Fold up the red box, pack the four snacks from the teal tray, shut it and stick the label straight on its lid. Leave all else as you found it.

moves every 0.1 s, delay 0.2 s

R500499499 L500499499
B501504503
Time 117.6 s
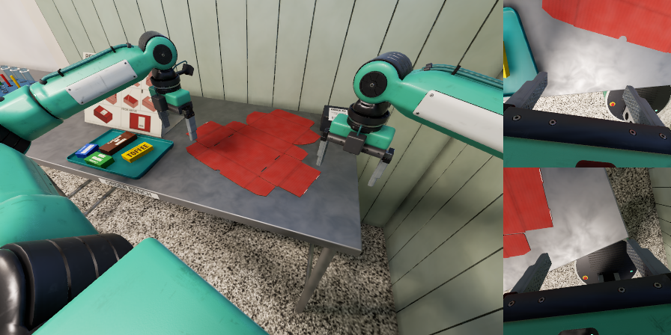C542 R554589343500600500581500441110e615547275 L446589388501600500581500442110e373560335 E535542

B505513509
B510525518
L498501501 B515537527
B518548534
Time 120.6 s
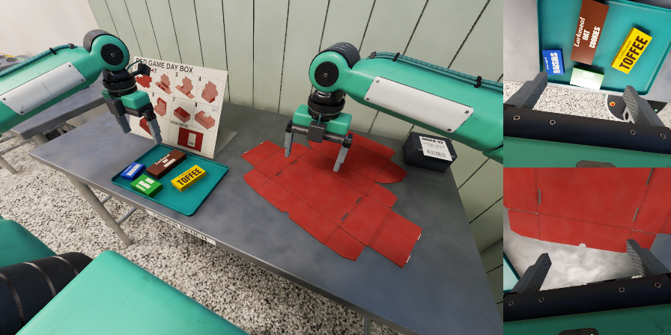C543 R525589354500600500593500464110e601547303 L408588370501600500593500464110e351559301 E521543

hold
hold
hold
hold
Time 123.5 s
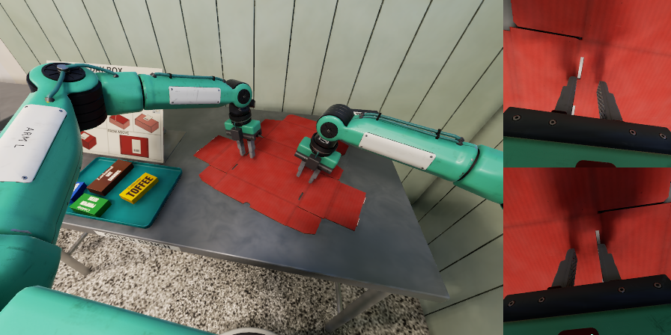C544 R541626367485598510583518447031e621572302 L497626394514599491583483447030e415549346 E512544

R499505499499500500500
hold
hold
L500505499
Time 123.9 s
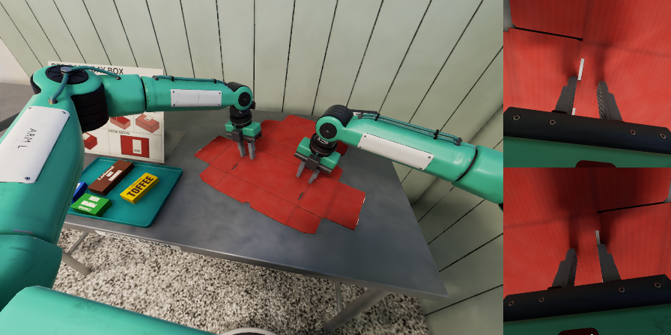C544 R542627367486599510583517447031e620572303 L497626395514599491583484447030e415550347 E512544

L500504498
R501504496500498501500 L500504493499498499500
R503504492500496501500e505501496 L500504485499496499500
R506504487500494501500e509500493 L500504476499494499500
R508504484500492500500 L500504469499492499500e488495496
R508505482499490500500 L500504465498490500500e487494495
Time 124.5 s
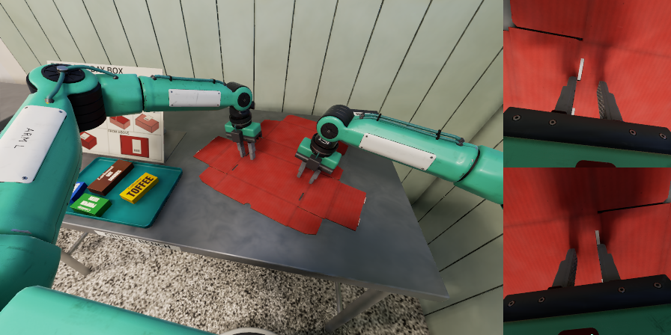C544 R542627365485598509585517450030e622571301 L497626391515599493585484450030e412548345 E512544

R509505481499490500500 L500504463498490500500e488494495
R508505481499490501500 L501504463498490499500e489493495
R508505481499490501500 L501504462498489499500e491495496
R507505482499490500500 L501504463498490500500
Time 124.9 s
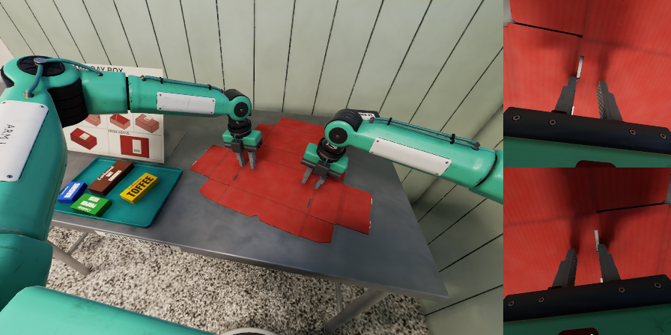C544 R546626359484599507591517462030e627571297 L497626378516599495591484462030e407543343 E512544

R507505483500491500500 L501504467499491500500
R505504486499492500500 L501504472499492500500
R504505488499494500500 L501504477498494499500
L501504486
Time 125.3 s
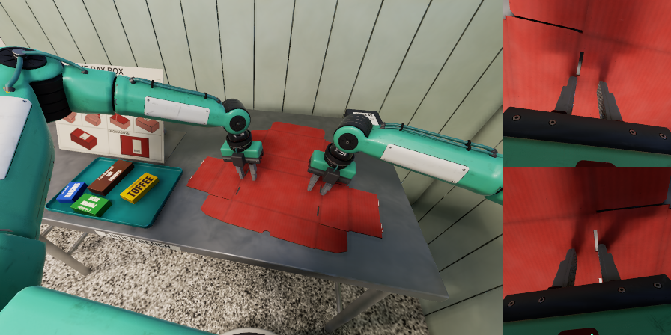C544 R548627353483598506595517475030e631571293 L497626366516599497595484475030e404540341 E512544

R501503496 L500502493
R500495497 L500495496499499500500
R500485497 L500485497e500493498
R500471498 L500471498e497486495
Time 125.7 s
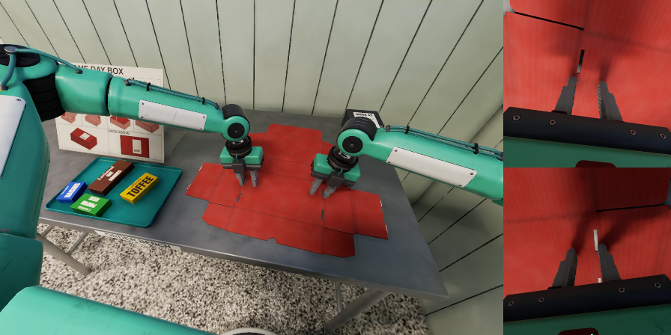C544 R549627351484599504596517479031e632571293 L497626361517599497596483478030e404540341 E512544

R500463499 L500462499e496484494
R499466499 L499466499e497487495
R499475500 L499475500e499491497
R500487500 L500487500
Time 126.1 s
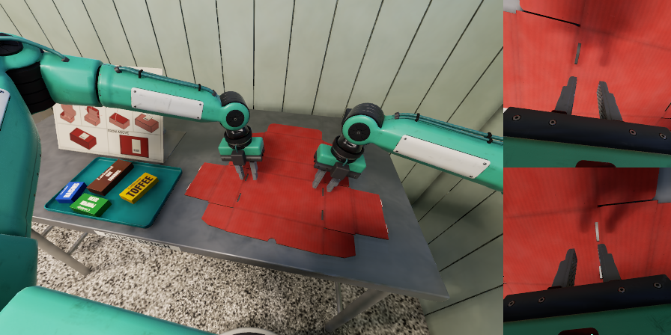C544 R549615350483599504596517479031e632565293 L498614361517598497596483479030e402534338 E512544

hold
hold
hold
hold
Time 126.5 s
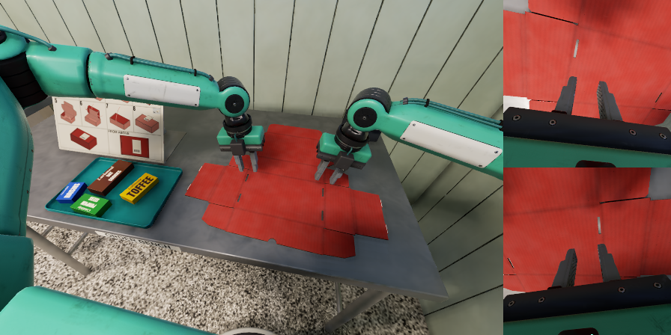C544 R549611350483599504596517479031e632564293 L497610361517599496596483479030e401532338 E512544

hold
R499499499
L499499498
hold
R500499498
hold
R500499499
R499498504500500501500 L498499504500500500504
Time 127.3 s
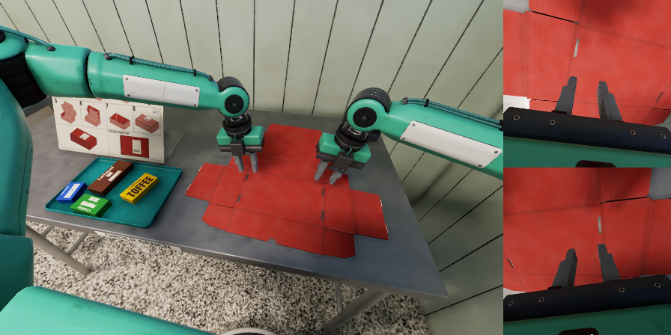C544 R549610350483599504596517479031e632563293 L497610360517598496596483479030e401532338 E512544

R498497511 L494497513500501501500
R495495521501501502500 L489496526500502502509
R493492532501503503500 L485494539501502503500
R492495538501503504500 L481495546501502503509e507504504
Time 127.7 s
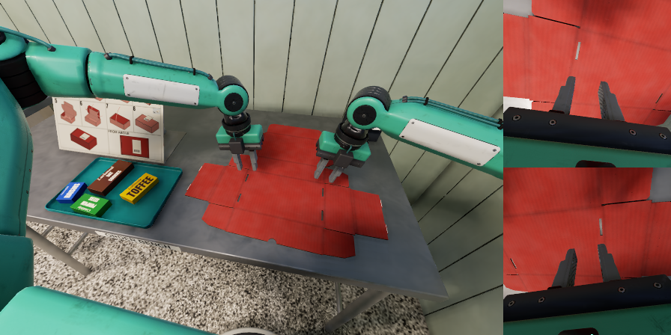C544 R548610353482598504596518479031e630564295 L496609365516599496596484478042e401533338 E512544

R491502539501503504500 L480498547501503504500e510504505
R493512532502502504500 L483508540501502503503e511509507
R496522521 L488522529501501502500
R498527510501501501500e494511504 L493529516501501502500
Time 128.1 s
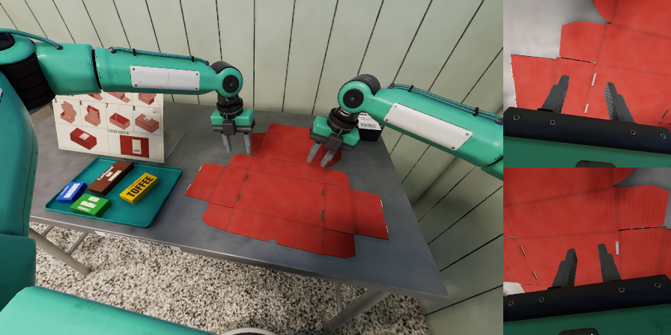C544 R545609369477597506594524475031e622565301 L488608383511599496596488475055e404535339 E512544

R499523503e496511502 L497527506
R500514499e499508500 L500518500
R501506498 L500508499
hold
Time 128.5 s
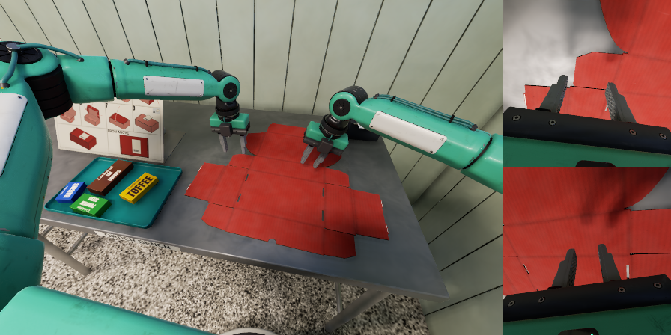C544 R544620373475597507593526474031e621570302 L486620390509600497596490473055e406541341 E512544

hold
hold
hold
R499507500 L500507499
R499514500 L500515499
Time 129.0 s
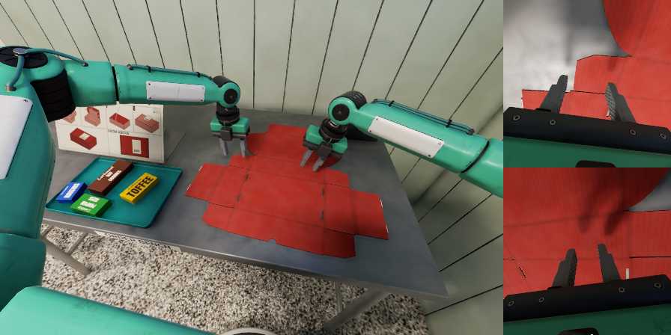C544 R544620373475597507593526474031e621570302 L486620390509600497596490474055e406541342 E512544

R499519501 L500519500501500500500
R499516501 L500517500
R499510500 L500511499
R499506499
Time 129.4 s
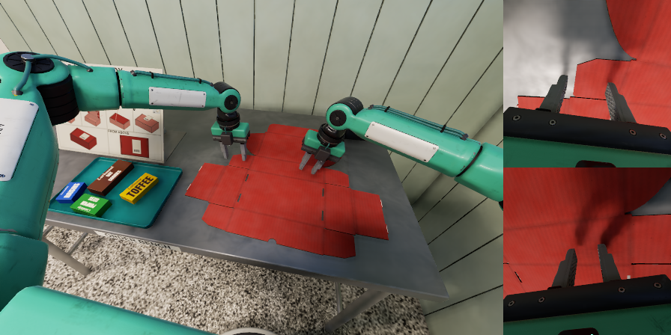C544 R544626374475597507593526474031e620573302 L486627390509600498596491474055e406545343 E512544

hold
hold
R500505499 L506504498
R500505498 L512503496
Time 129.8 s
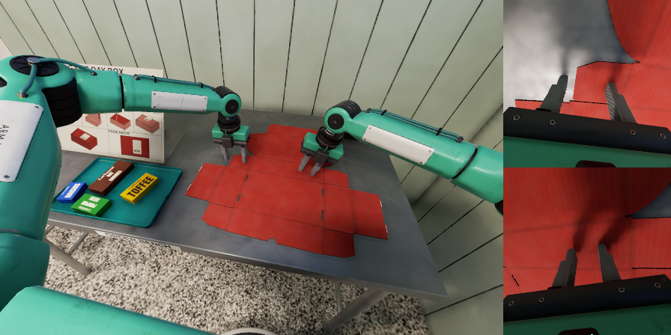C544 R544626375476597507593525474031e620574303 L486627391508600499596492473055e407545343 E512544

L516502495
L516502495
L510500496e506501502
L508498497e504499501
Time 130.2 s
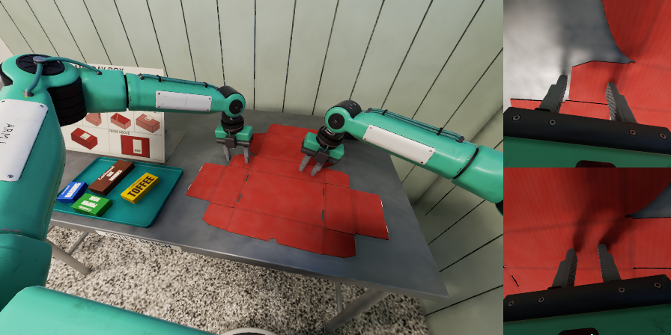C544 R545626374476597507593525474031e621573303 L489627390507600499596493474057e410545344 E512544

L508494497499501497500
L508489497
L509483496499501496500
L511480496499500495500
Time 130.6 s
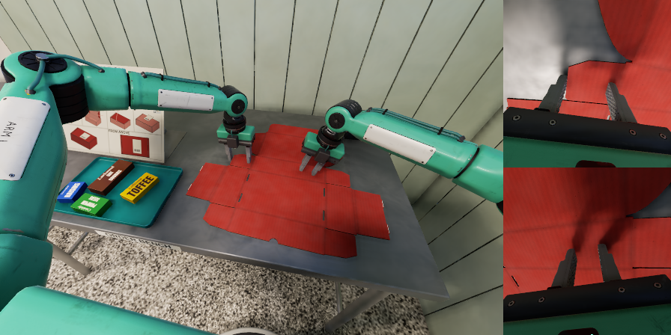C544 R545626374477597507593524474032e621573302 L490626390507600498596492474057e410543344 E512544

L514480495499500494500
L517481494498500493500
L522482493498501492500
L526485492497501491491
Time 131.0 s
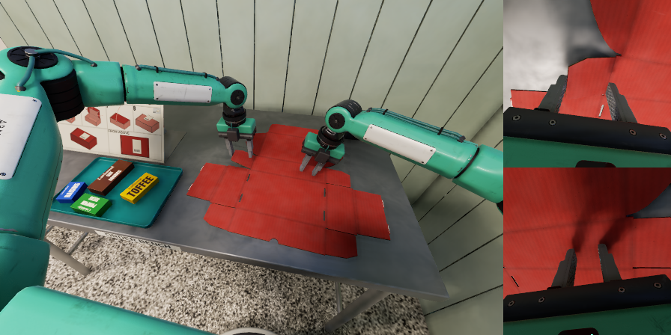C544 R545626374477597507593524474032e621573302 L492618389512599498596488474057e409541343 E512544

L531489490497501490500e507503503
L535497489497501488485e508507504
L535508489496501488500
L531520490496500488493
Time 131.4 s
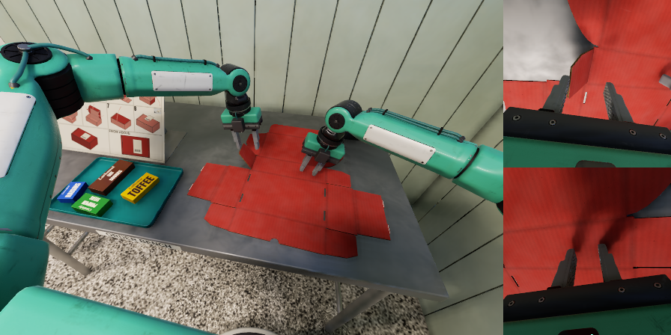C544 R545627375477597507594524474032e621573303 L500609388521598495594479474039e411539344 E512544

L525530492496500488500
L517537494497500489500
L514526495498500490500
L509520495498500492500
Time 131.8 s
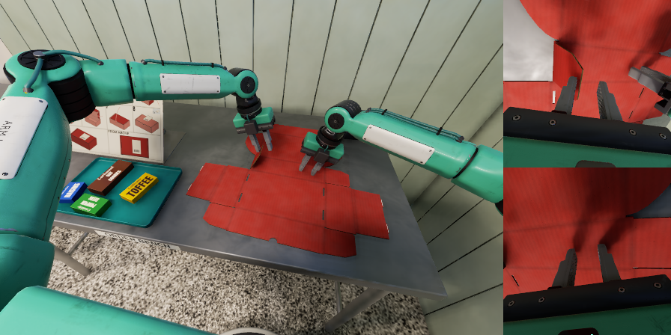C544 R545626374476597507593525474031e620573303 L512615384535593490590463475030e412548346 E512544

L505515497e501514502
L502510499e502506501
L501505499e503502501
L501503499
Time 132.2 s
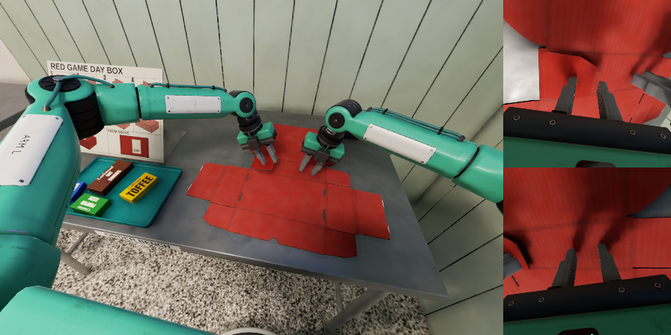C544 R545626374477597507593524474032e620573302 L515623383544589488586455476030e411554346 E512544

L501492499500500502500
L501478499501500504500
L501464500502500507500e511473499
R498503498 L500460500503501509500e515470499
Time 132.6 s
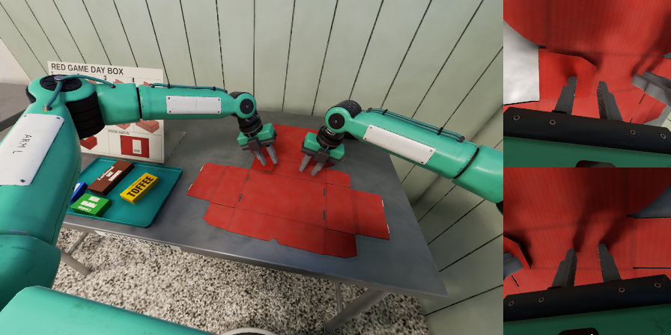C544 R545626374477597507593524474031e620573302 L516621382542590489587457476030e412551346 E512544

R503497497 L500473500502500506500e511480499
R510489495500500501507 L500492499501500503500
R525484492499500499500 L497511499500500503500
R537484489499500496511e518488486 L496522499501500504500
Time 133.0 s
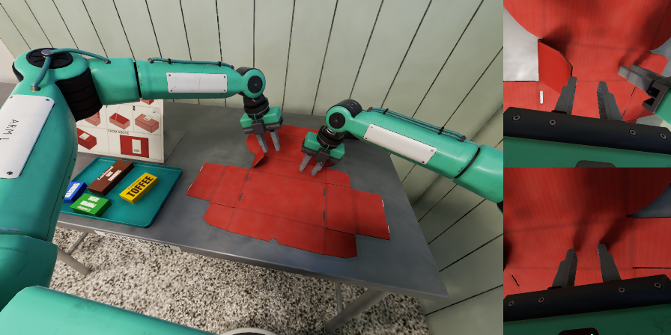C544 R547624373476597507593525474038e622572301 L516609382533594491591466475030e416541345 E512544

R545491487498500493500e519488484 L495532500502500505500
R546499486498500491506e518490484 L495535500502500506500
R540508488498500492500 L497531500
R530513491498500494500 L498522500
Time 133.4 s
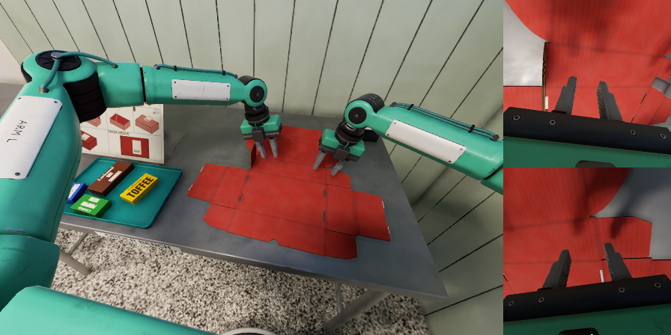C544 R561622369483598505595518474055e631569294 L514620383527596493592472474030e418546346 E512544

R515516495498500496500 L499511499
R504516498
R499511500
hold
